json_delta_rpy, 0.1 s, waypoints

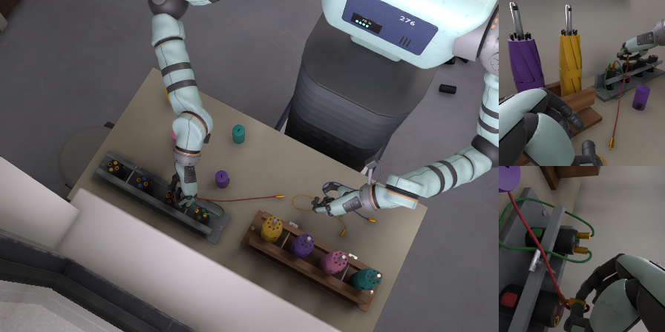R 588 -259 96, 57 -36 -74, 60 80 6, 0, tips 15 29 90, 16 46 92, 5 37 56. L 410 44 110, -18 -68 -71, -97 26 0, 8, tips 15 -25 90, 15 -54 91, 5 -36 62. Base. Camera 754 12 1312, -26 -12 -96, -48 88 2

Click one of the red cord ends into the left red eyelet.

{"right": {"position": {"x": -0.6, "y": -1.2, "z": -4.0}, "rotation": {"roll": 0.2, "pitch": 0.1, "yaw": -13.1}, "grip": 0.01, "thumb": {"thumb_x": 0.2, "thumb_y": 3.3, "thumb_z": -1.7}, "index": {"index_x": 0.4, "index_y": -3.0, "index_z": -1.7}, "middle": {"middle_x": 0.0, "middle_y": 0.0, "middle_z": 0.1}}, "left": {"position": {"x": -0.1, "y": -0.6, "z": 0.5}, "grip": 0.11, "thumb": {"thumb_x": -0.9, "thumb_y": 0.1, "thumb_z": 0.4}, "index": {"index_x": -0.3, "index_y": -0.2, "index_z": 0.8}, "middle": {"middle_x": -0.1, "middle_y": -0.1, "middle_z": 0.3}}, "base": {"forward": 0.0, "left": 0.9, "turn_left": 0.0}}
